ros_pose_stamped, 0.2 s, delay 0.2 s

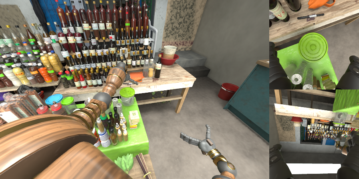R 674 -69 159, 66 75 -5, -75 64 -19, 126, tips 0 -97 129, 23 97 132, 0 96 133, -23 97 132. L 757 565 256, 39 14 -91, 35 -94 0, 126, tips 0 102 125, 23 -102 129, 0 -102 129, -23 -103 129. Camera 122 48 806, 66 44 -61, 56 -83 0
right_pose: {position: {x: 0.6738, y: -0.0694, z: 0.1589}, orientation: {x: -0.360, y: 0.628, z: 0.226, w: 0.652}}
right_gripper: {position: 0.1261}
right_thumb: {thumb_x: 0.0000, thumb_y: -0.0974, thumb_z: 0.1293}
right_index: {index_x: 0.0230, index_y: 0.0965, index_z: 0.1323}
right_middle: {middle_x: 0.0000, middle_y: 0.0961, middle_z: 0.1326}
right_ring: {ring_x: -0.0230, ring_y: 0.0966, ring_z: 0.1322}
left_pose: {position: {x: 0.7572, y: 0.5648, z: 0.2563}, orientation: {x: -0.962, y: -0.172, z: -0.207, w: 0.037}}
left_gripper: {position: 0.1261}
left_thumb: {thumb_x: 0.0000, thumb_y: 0.1025, thumb_z: 0.1251}
left_index: {index_x: 0.0230, index_y: -0.1022, index_z: 0.1286}
left_middle: {middle_x: 0.0000, middle_y: -0.1023, middle_z: 0.1288}
left_ring: {ring_x: -0.0230, ring_y: -0.1027, ring_z: 0.1287}

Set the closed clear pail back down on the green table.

finished: true
